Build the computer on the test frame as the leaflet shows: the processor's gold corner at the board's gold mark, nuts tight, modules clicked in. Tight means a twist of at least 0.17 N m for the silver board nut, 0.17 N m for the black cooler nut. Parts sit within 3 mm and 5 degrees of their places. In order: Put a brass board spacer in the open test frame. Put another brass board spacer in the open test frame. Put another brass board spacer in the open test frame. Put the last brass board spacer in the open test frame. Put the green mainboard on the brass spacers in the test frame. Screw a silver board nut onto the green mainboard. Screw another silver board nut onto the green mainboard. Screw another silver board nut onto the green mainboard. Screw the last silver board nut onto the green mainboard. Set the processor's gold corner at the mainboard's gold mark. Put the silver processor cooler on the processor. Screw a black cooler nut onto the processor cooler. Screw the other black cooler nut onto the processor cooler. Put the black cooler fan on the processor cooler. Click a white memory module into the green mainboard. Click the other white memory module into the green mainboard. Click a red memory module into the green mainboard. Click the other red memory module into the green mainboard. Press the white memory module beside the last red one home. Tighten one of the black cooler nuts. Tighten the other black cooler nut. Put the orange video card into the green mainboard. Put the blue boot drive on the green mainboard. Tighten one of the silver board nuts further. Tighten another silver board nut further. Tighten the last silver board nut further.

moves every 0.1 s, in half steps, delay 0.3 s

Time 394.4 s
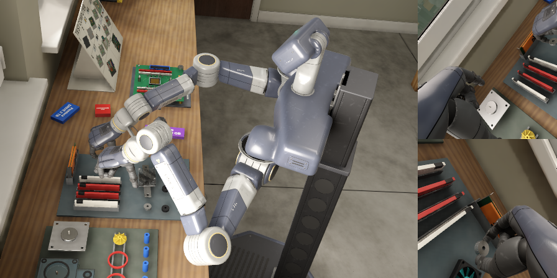C542 R449803563492598519407500463010t515529624i515563626m507544566r490542559l479541553e530749622 L468764495499600500594501465072t515513623i515394623m506457574r490460566l479461559e533764442

R555496586499488498500t501510497i501490497e549496595
R553498587500488500500t501511497i502488496m500501498r500501498
R555500589502490499500i502489497l500500499
R553498587499490498500
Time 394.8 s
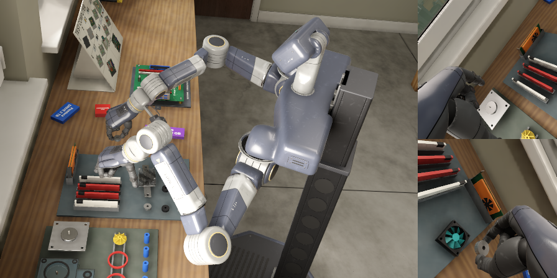C542 R461800582490598518411499455009t515529624i515563625m507545565r490542557l478542552e539746645 L468764495499600500594501465072t515513623i515394623m506457574r490460566l479461559e533764442

R553500587499490498500m500500499e569506571
R553500587500490500500e575502565
R555500586502490499500t501507498i501493498e578510559
R554500584499490498500t501504499i500496499m500499501r500500501l501500501e579512550
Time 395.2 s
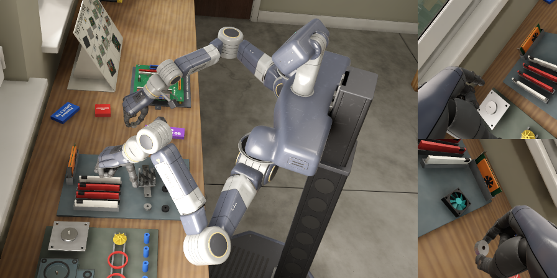C542 R472800601489598518414499448009t515530624i516562625m507545563r490543556l478542551e554747663 L468764496499600500594501465072t515513623i515394623m506457574r490460566l479461559e533764442

R552500585499488498500t501505499i500495499m500499502r500499501
R552498588500488500500i500495499r500499502l501499502
R553498587500490500500t500505499m500500502e583518531
R553500587502490499500e580518523
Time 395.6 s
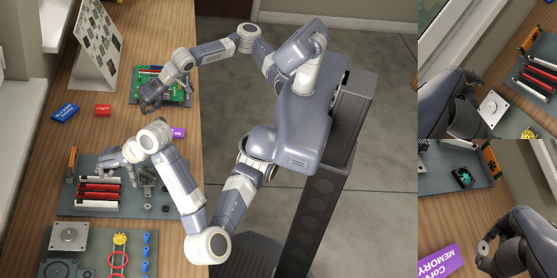C542 R484800620488598517419500441010t515529624i515563626m507544564r490543557l478541552e573750675 L468764495499600500594501465072t515513623i515394623m506457574r490460566l479461559e533764442

R552500585502490499500m500500502r500500501l500500501e576520516
R552500585500490500500e572524510
R552498585500488500500e568526505
R552500585501488497500e559522502
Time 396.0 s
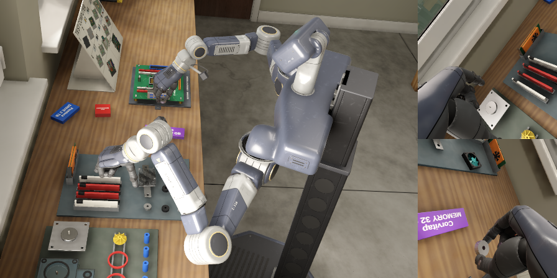C542 R496800640486598516424500435010t515529624i515563626m507544566r490542559l479541553e592754681 L468764496499600500594501465072t515513623i515394623m506457574r490460566l479461559e533764442

R550510582502490499500e549522498
R542522570500490500500e545526496
R526534543
R512542518502496499500
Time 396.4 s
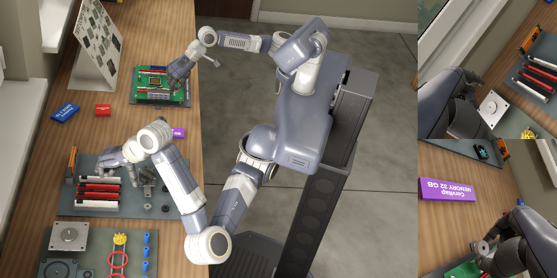C542 R507801658485598515430500429010t515529624i515563626m507544566r490542559l478541554e606760681 L468764496499600500594501465072t515513623i515394623m506457574r490460566l479461559e533764442

R505526504
R502506499
R502498499
hold
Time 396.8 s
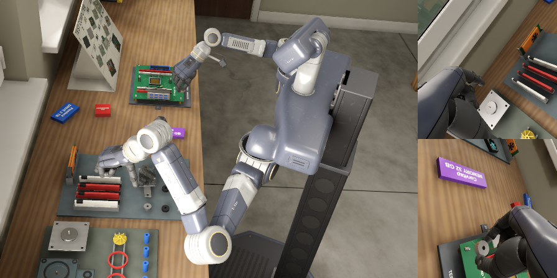C542 R510808665485598514432500426010t515529624i515563626m507544566r490542559l478541554e610765680 L468764496499600500594501465072t515513623i515394623m506457574r490460566l479461559e533764442

hold
hold
hold
R501500497
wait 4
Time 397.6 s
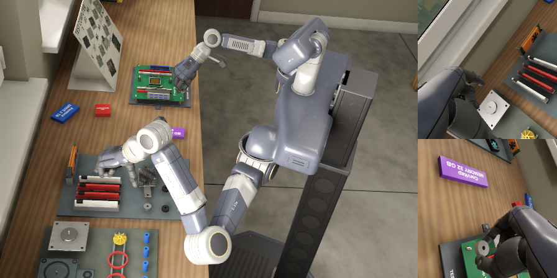C542 R510808664485598514432500426010t515529624i515563626m507544566r490542559l478541554e610765680 L468764496499600500594501465072t515513623i515394623m506457574r490460566l479461559e533764442

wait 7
R500500500
R500504500498500501500
R500508500
R502510499
R502510499498500501500
R502510499
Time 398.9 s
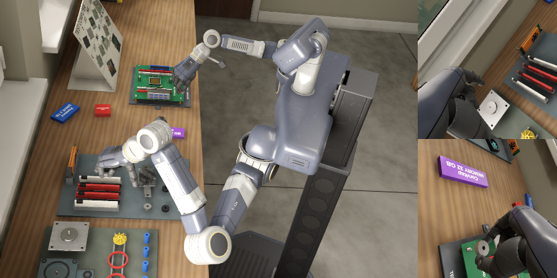C542 R510809664484598514432499426010t515529624i515563626m507544566r490542559l478541554e610766680 L468764496499600500594501465072t515513623i515394623m506457574r490460566l479461559e533764442

R502510499t499505499
R500510500
R500510500
R502510499
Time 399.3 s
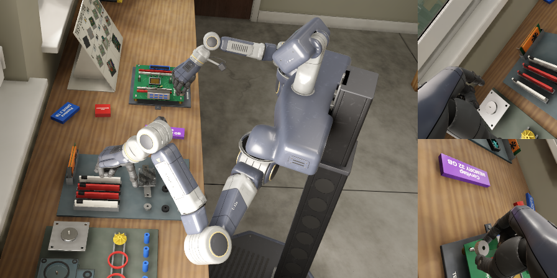C542 R510812664484598513432499426010t515529624i515563626m507544566r490542559l478541554e610768680 L468764496499600500594501465072t515513623i515394623m506457574r490460566l479461559e533764442

R503510501
R503510501
R503510501
R502506499
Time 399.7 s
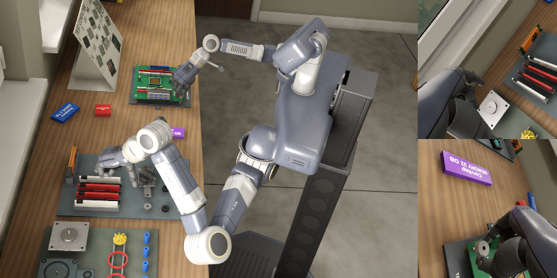C542 R510814664484598513432499426010t514529624i515563626m507544566r490542559l478541554e610770679 L468764496499600500594501465072t515513623i515394623m506457574r490460566l479461559e533764442

Rt501505499i501493498
hold
hold
hold
Rt502506499
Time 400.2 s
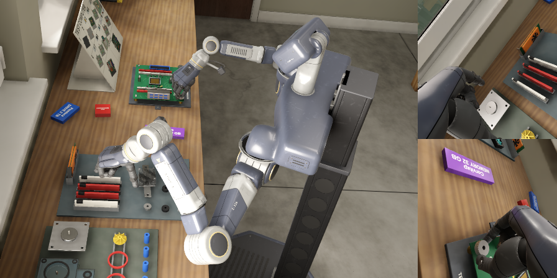C542 R510816664484598513432499426008t514530624i515562626m507544565r490542558l478541553e610771679 L468764496499600500594501465072t515513623i515394623m506457574r490460566l479461559e533764442

Rt502507498i501492498m500500499r500500499
Rt502509498i501491498m500500498r500500498l500500499
Ri502490497r500501498l500501498
Rt502510498i502489497m500501498r500501498
Rt502509498i502490497
R503498498t501504499i501496499e499490503
R506496494502500499500t500499500i500501500m500499501r500499501l500499501e499490503
Rt500498500i499502500m500499501e498496501
R504500495t500497500i499503500
R524500493t501498500
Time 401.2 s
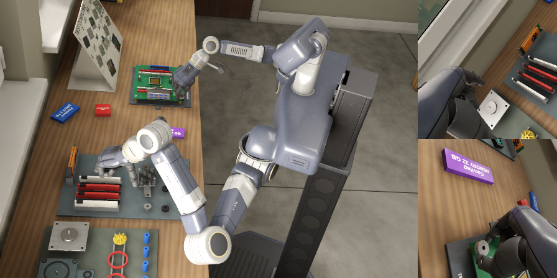C542 R510816664484598514432499427010t513529624i516563626m507545564r490543557l478541552e610769679 L468764496499600500594501465072t515513623i515394623m506457574r490460566l479461559e533764442

R546498493
R514498522t501501500
R461500553i500501500m500500501r500500501l500500501e457492507
R434500535m500500503r500500502
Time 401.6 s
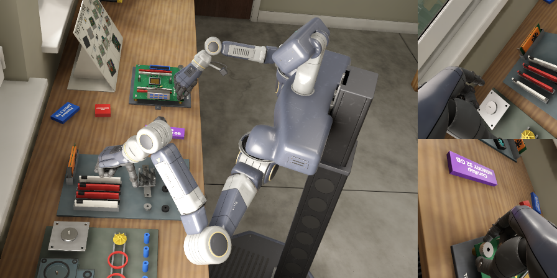C542 R515816663484598514432500426014t514526624i515567626m507544565r490542558l478541553e615770679 L468764496499600500594501465072t515513623i515394623m506457574r490460566l479461559e533764442

R442502488i500493499l501500502
R491500443t500499500m500499503r500500502
R547494430501500502500t501499500m499499503r500500502e542498498
R569496466m499499503l500500502e560496496
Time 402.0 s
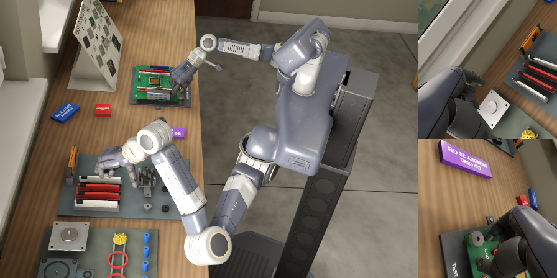C542 R505816666485598513432500426013t514527624i515566626m507544567r490542559l478541554e605769680 L468764496500600500594500465072t515513623i515394623m506457574r490460566l479461559e532764442

R560496510t512509500r500500502
R508498555m500500502r500500502
R455502569t501501500m500500502l500500502
R434502535m500500502r500500502e433492508
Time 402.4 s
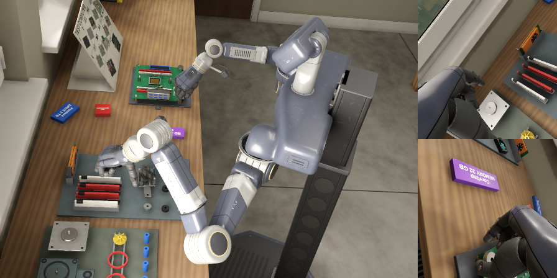C542 R516816661484598514432500426015t514525624i515567626m506543570r490542562l478540556e616769679 L469764496499600500594501465072t515513623i515394623m506457574r490460566l479461559e533764442

R445502486m500500502e444486506
R494498444i500498499m500501502r500499501e489490502
R547496430r500499501l501499501
R569498466
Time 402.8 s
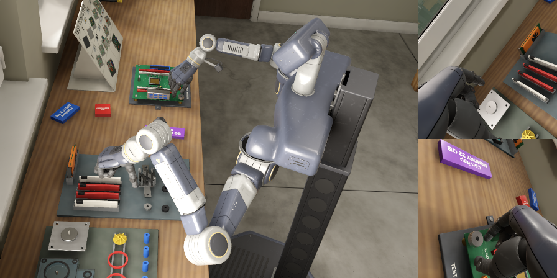C542 R505816666485598513433500426013t516526624i516566626m506543572r490542564l478540558e604768680 L468765496500600500594500465072t515513623i515394623m506457574r490460566l479461559e532764442

R560496510t510510500r500499501
R510498554r500499501l500499501
R454502567t501501500e450494507
R434502535t499500500
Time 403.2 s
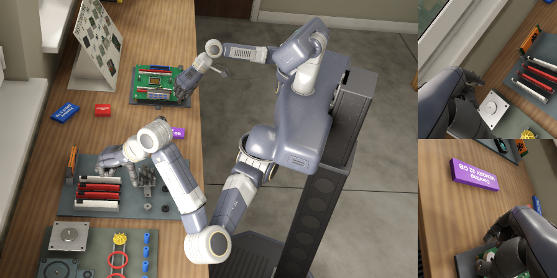C542 R516816661484598514432500426015t515525624i515567625m506544574r490541565l479540559e616769679 L469764496499600500594501465072t515513623i515394623m506457574r490460566l479461559e533764442

R445502489i499493499
R494498444
R547496430i499502501e540494499
R568498464
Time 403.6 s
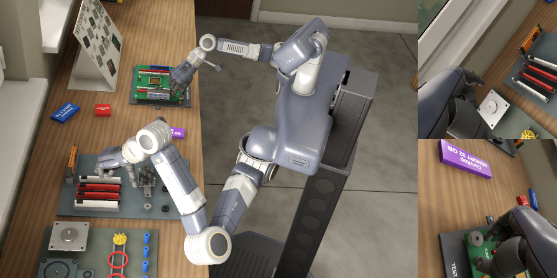C542 R505816666485598513433500426013t515527625i516565625m506544574r490540566l478539559e605769680 L468765496500600500594500465072t515513623i515394623m506457574r490460566l479461559e532764442

R560496508t511509499
R510498554t504505499
R455502569t501501500
R434502535e433490508
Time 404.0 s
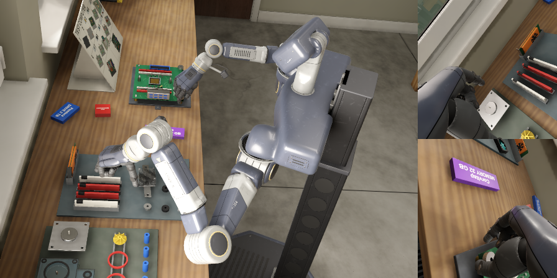C542 R516816661484598514432500426015t514525625i515567626m506544574r490540566l478539559e616769679 L469764496499600500594501465072t515513623i515394623m506457574r490460566l479461559e533764442

R445502486i500493498
R494498444i500498499
R547496430e542500498
R569498466i500502501e562502495
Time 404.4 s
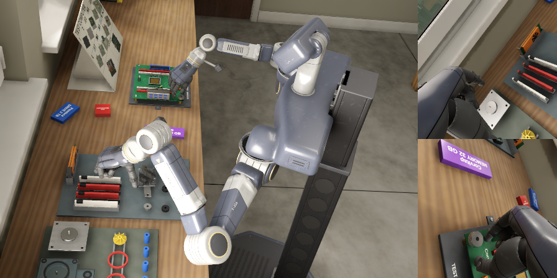C542 R505816666485598513433500426013t515526624i515565625m506544574r490540566l478539559e605768680 L468764496500600499594500465072t515513623i515394623m506457574r490460566l479461559e532764442

R562496509t511510499e553502493
R510500554t504505499i500501500
R455502569t501501500
R434502535t499500500
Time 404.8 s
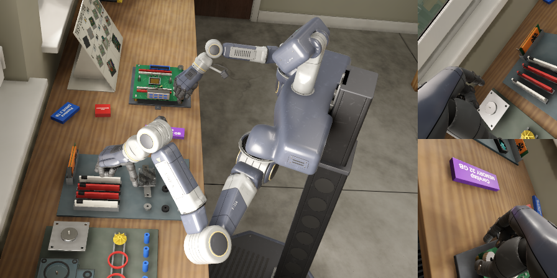C542 R516816661484598514432500426015t515525625i515567626m506544574r490540566l478539559e616768679 L469764496499600500594501465072t515513623i515394623m506457574r490460566l479461559e533764442

R445502486t499499500i499493499e446488505
R493498442e492488503
R547496430e542498498
R569498466i500501500e562502495
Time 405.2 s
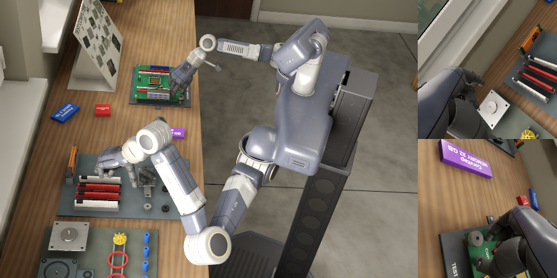C542 R505817666485598513433500426013t515527624i516565625m506544574r490540566l478539559e605768680 L468764496500600499594500465072t515513623i515394623m506457574r490460566l479461559e532764442

R560496510t510510500
R510498554
R455500566t501502500
R434502535e433490508
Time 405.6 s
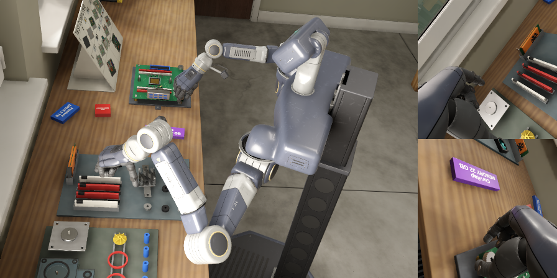C542 R516816661484598514432500426015t515525624i515567625m506544574r490540566l478539559e616768679 L469764496499600500594501465072t515513623i515394623m506457574r490460566l479461559e533764442

R445504489t499499500i499493499
R495500443
R548496427i499502501
R568496464
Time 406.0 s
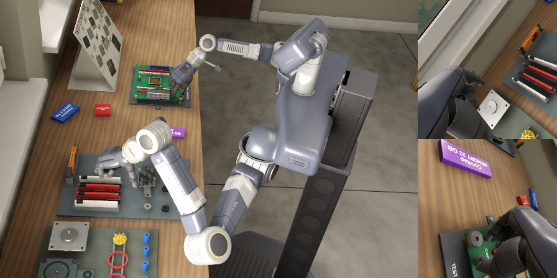C542 R505817667485598513433500426012t515527624i516565625m506544574r490540566l478539559e605768680 L468764496500600499594500465072t515513623i515394623m506457574r490460566l479461559e532764442

R560496510t511510500i500501500e553500493
R511500555t504505500
R455502569t501502500
R434502535t499500500
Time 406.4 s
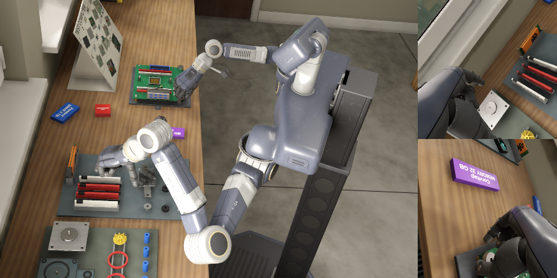C542 R516816661484598514432500426015t514525625i515567626m506544574r490540566l478539559e616768679 L469764496499600500594501465072t515513623i515394623m506457574r490460566l479461559e533764442

R445502486i499493499e446490505
R493498442i500498500e492488503
R547496430e542498498
R569498466e562502495
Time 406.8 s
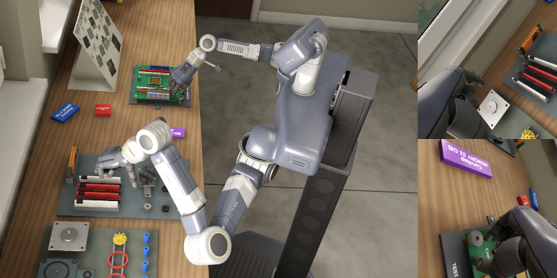C542 R505817666485598513433500426013t515526625i515565625m506544574r490540566l478539559e605768680 L468765496500600500594500465072t515513623i515394623m506457574r490460566l479461559e532764442

R562498509t511509499
R510498554t504505499
R455500569t501501500
R434502535e433490508
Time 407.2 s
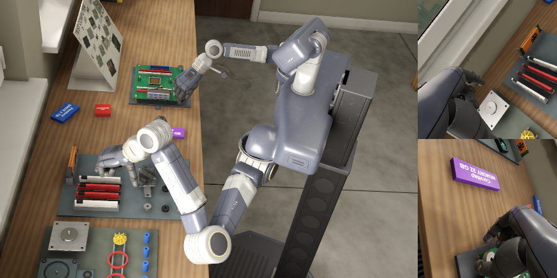C542 R516816661484598514432500426015t514525625i515567625m506544574r490540566l478539559e616768679 L469764496499600500594501465072t515513623i515394623m506457574r490460566l479461559e533764442

R443504487i499493499
R493500442t499500500
R546498428
R545498470i500502500
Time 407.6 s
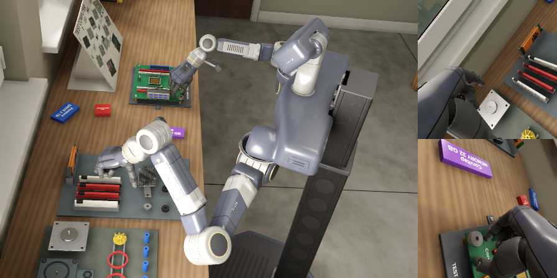C542 R505817667485598513433500426014t515525625i516565625m506544574r490540566l478539559e605767680 L468764496499600499594500465072t515513623i515394623m506457574r490460566l479461559e532764442

R514496514t511510500i500501500e507498500
R497498531t506510499
R497500517
Rt500502499
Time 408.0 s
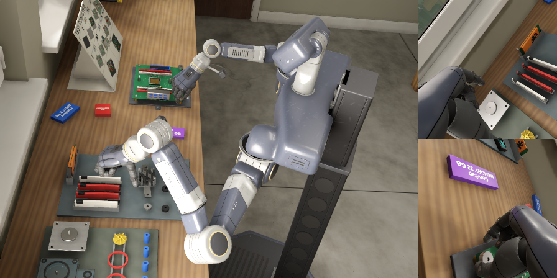C542 R511816661484598514433500426017t514524625i515567625m506544574r490540566l478539559e611768680 L469764496499600500594501465072t515513623i515394623m506457574r490460566l479461559e533764442

hold
Rt498500500
Rt498500500
Rt498500500
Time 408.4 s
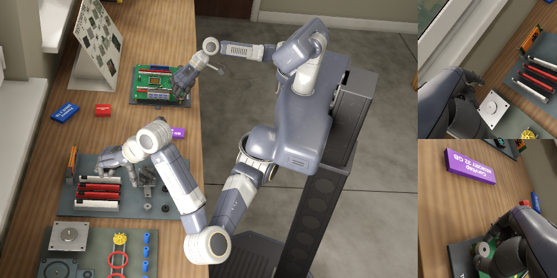C542 R510816663485598514432500426013t517527624i515567625m506544574r490540566l478539559e610767680 L468764496499600500594501465072t515513623i515394623m506457574r490460566l479461559e532764442

Rt498500500
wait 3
R528500496
R547500498
R506500527t501500500
R454500550e447496507
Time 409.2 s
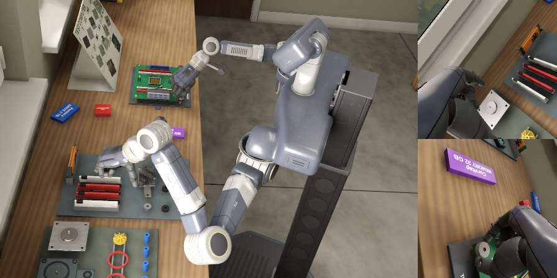C542 R511816663484598514433500426014t514527624i515567625m506544574r490540566l478539559e613768680 L468764496499600500594501465072t515513623i515394623m506457574r490460566l479461559e533764442

R431500527e431490508
R449502478i499493499e450490505
R503498440
R554498433
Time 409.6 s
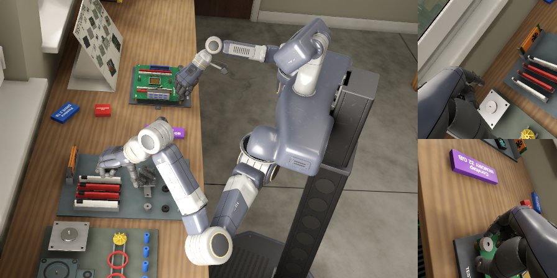C542 R509816669485598514433500426015t515527624i515570626m506544574r490540566l478539559e607768680 L469764495499600500594501465072t515513623i515394623m506457574r490460566l479461559e533764442

R569498473i500501500
R556498515t517507501e546502493
R500498558e496498501
R450502565t501501500e442498507
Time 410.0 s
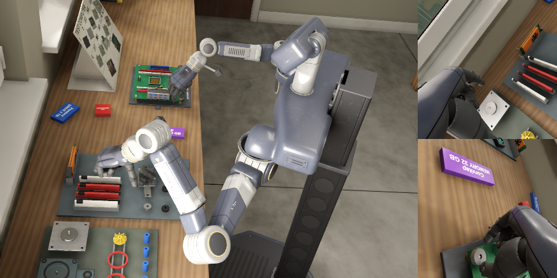C542 R511817659484598514433500426021t505519624i515566625m506544574r490540566l478539559e613768680 L468764496499600500594500465072t515513623i515394623m506457574r490460566l479461559e532764443

R431502530
R449502478t498500500i499493499
R502500438i500498500
R548498434e542498498
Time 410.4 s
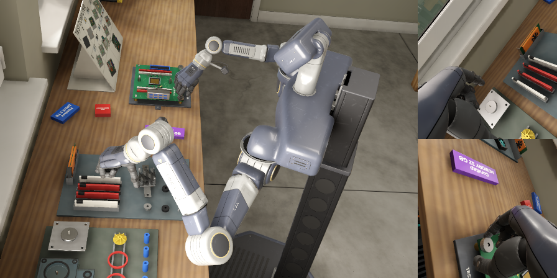C542 R509817668485598514433500426015t517526624i515570626m506544574r490540566l478539559e607767680 L468764495499600500594501465072t515513623i515394623m506457574r490460566l479461559e533764442

R542498477t505503500e535496498
R512498518t513511500
R496498529t507510499
R496500512t503506499
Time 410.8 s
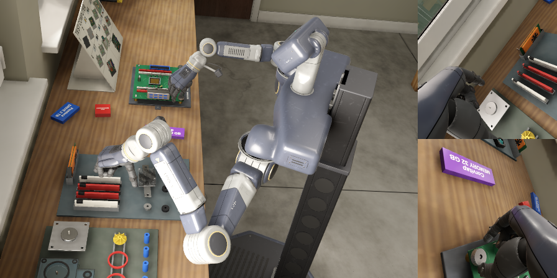C542 R511817659485598514433500426023t508518625i515567626m506544574r490540566l478539559e611767680 L468764496499600499594500465072t515513623i515394623m506457574r490460566l479461559e533764443

Rt500501500
Rt498500500
Rt497500500
hold
